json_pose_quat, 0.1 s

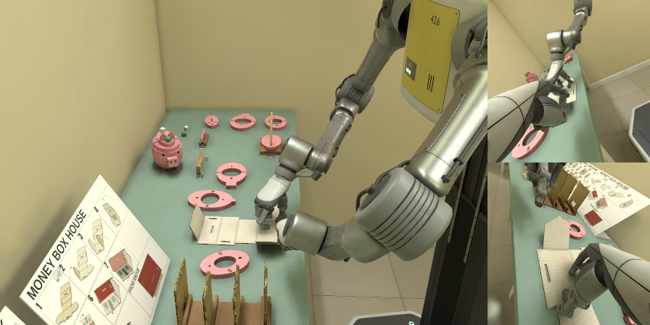R 436 -153 763, 1 0 -100, 83 56 1, 16, tips 16 27 120, 18 72 120, 7 47 78, -11 43 70. L 412 64 827, -7 -20 -98, -9 98 -19, 0, tips 27 -87 102, 31 -120 130, 6 -43 72, -11 -39 69. Base. Camera 632 1018 1606, -9 -88 -47, -99 11 -2
{"right": {"position": [0.436, -0.153, 0.763], "rotation": [0.003, 0.467, 0.884, 0.002], "gripper": 0.016, "thumb": [0.016, 0.027, 0.120], "index": [0.018, 0.072, 0.120], "middle": [0.007, 0.047, 0.078], "ring": [-0.011, 0.043, 0.070]}, "left": {"position": [0.412, 0.064, 0.827], "rotation": [0.038, 0.044, -0.994, 0.098], "gripper": 0.000, "thumb": [0.027, -0.087, 0.102], "index": [0.031, -0.120, 0.130], "middle": [0.006, -0.043, 0.072], "ring": [-0.011, -0.039, 0.069]}, "base": [0.000, 0.000, 0.000]}

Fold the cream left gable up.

{"right": {"position": [0.435, -0.154, 0.756], "rotation": [0.003, 0.468, 0.884, 0.000], "gripper": 0.023, "thumb": [0.015, 0.023, 0.122], "index": [0.016, 0.077, 0.123]}, "left": {"position": [0.413, 0.063, 0.821], "rotation": [0.038, 0.039, -0.994, 0.095], "thumb": [0.027, -0.086, 0.102], "index": [0.031, -0.119, 0.131], "middle": [0.006, -0.043, 0.070], "ring": [-0.011, -0.040, 0.064]}}
